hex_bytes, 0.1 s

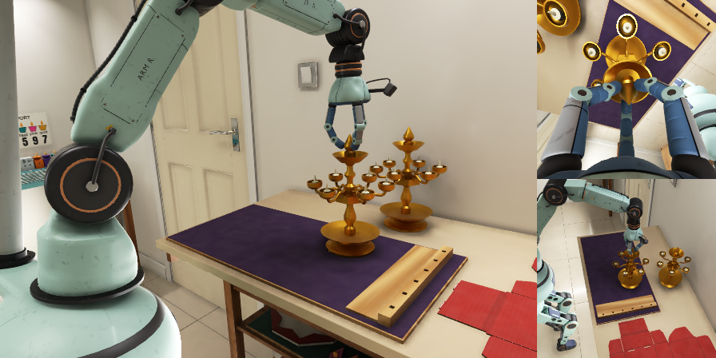R 184 143 848, 2 100 -3, -74 0 -67, 23, tips 0 -17 146, 19 10 147, -17 10 146. Base. Camera 418, -1 25 97, 100 6 0

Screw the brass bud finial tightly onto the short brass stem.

80780280A80780176DCB18007E780381881B8037EB80D803800800800
